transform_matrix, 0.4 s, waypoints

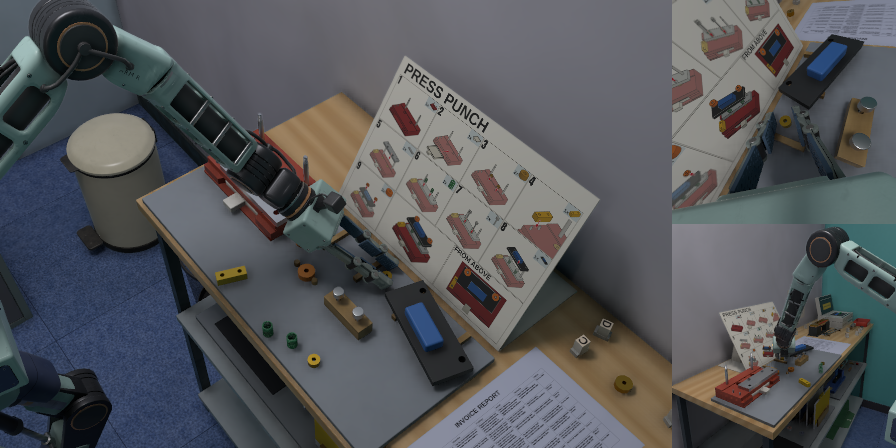R 673 -152 38, 53 -55 -64, -72 -70 0, 30. Base. Camera 210 -821 1117, 31 56 -76, 87 -49 0
matrix: 0.450 -0.717 0.532 0.673 -0.462 -0.697 -0.548 -0.152 0.764 0.001 -0.645 0.038; gripper: 0.030
base: 0.000 0.000 0.000

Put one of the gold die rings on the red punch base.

matrix: 0.450 -0.717 0.533 0.673 -0.463 -0.697 -0.548 -0.152 0.764 0.000 -0.645 0.038; gripper: 0.015
